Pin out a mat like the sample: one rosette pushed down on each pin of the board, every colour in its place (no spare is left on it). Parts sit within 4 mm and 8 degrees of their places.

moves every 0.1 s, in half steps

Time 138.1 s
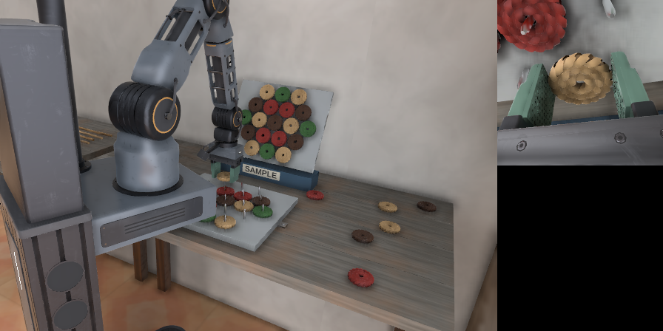C522 R487621522500600500411500545055e472492495

hold
R500496500
R500482500
R500470500
R501478498
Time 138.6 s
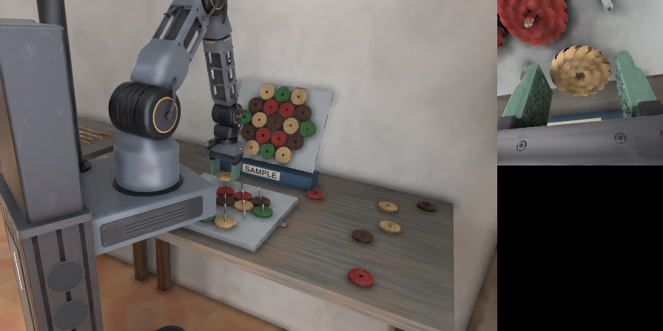C522 R487617522500600500411500545062e471490493

hold
R500500500
hold
R500500500500500500476
hold
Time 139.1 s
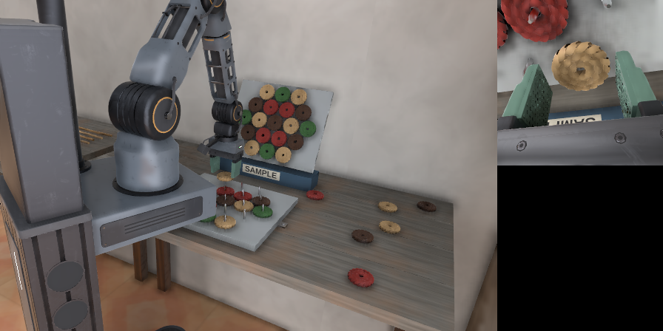C522 R487616522500600500411500545060e471489492

hold
hold
hold
hold
R500502500
R500518500
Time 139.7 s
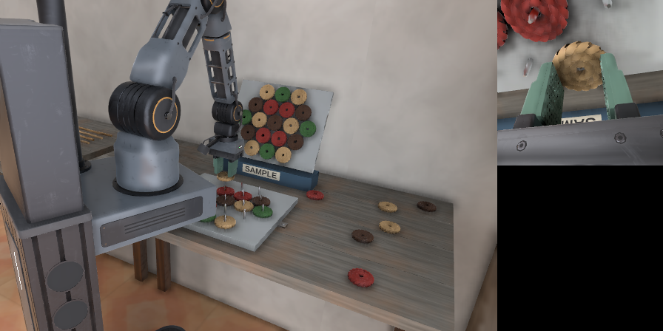C522 R487617522500600500411500545038e471489492

R500534500
R498540499
R498546499
R498540499
R498530499
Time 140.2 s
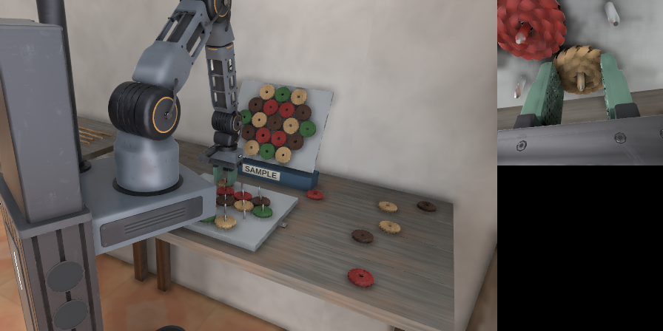C522 R487624522500600500411500546038e474494497

hold
R498524499
hold
hold
R498490499500500500530
R495458504
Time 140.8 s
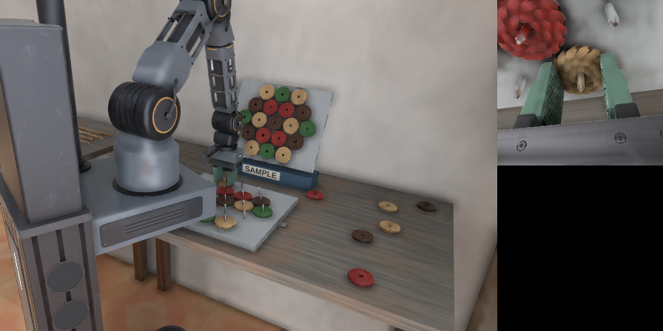C522 R487623522500600500411500546038e473494496

R475442526
R449450552
R435470569
R431488574
R430496573
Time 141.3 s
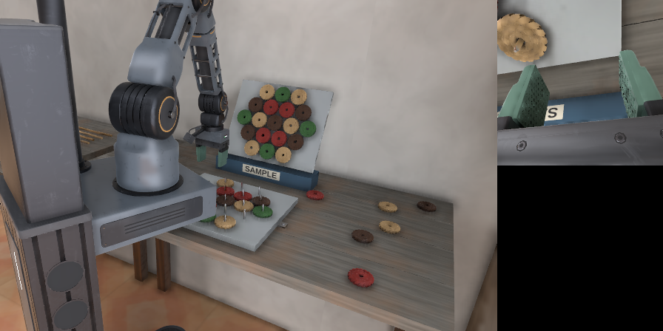C522 R473612536500600500411500546068e461489496

R429500575
R430502576
R430502576
R430500576
R429500575
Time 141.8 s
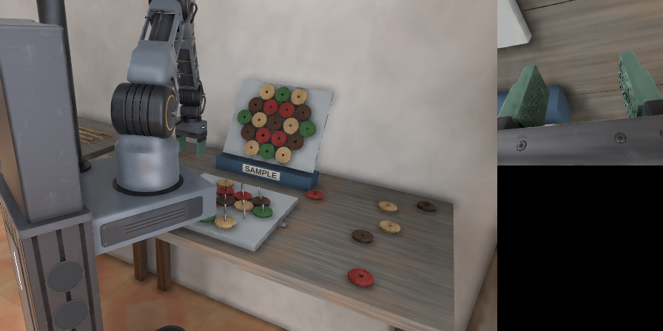C522 R454612557500600500411500546068e451496505

R429500575
R431500574
R431500574
R430502576
R430504576
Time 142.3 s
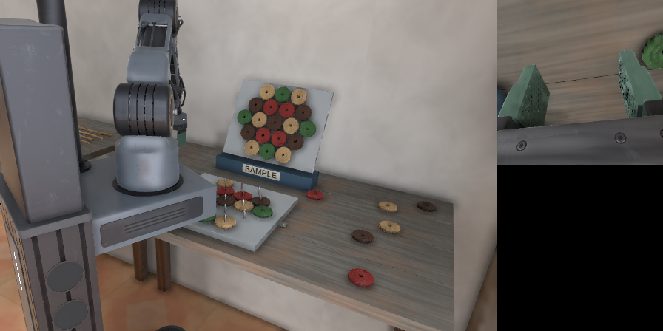C522 R434612577500600500411500546068e441507515

R433508572
R436524568
R442540562
R460550543
R480548522
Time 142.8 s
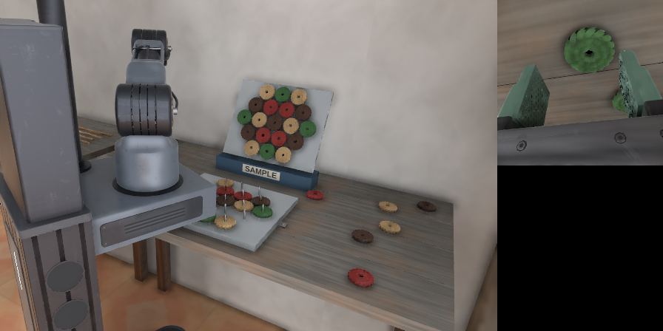C522 R417620594500600499411500545068e432527523

R493530507
R499510502
hold
hold
hold
hold
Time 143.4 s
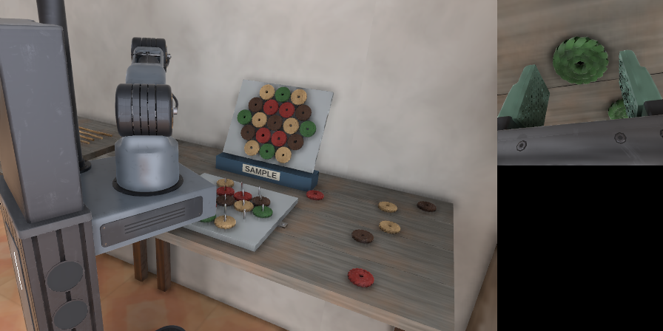C522 R416624595500600500411500545068e432531524

R500516500
R500530500
R500530500
R500520500
hold
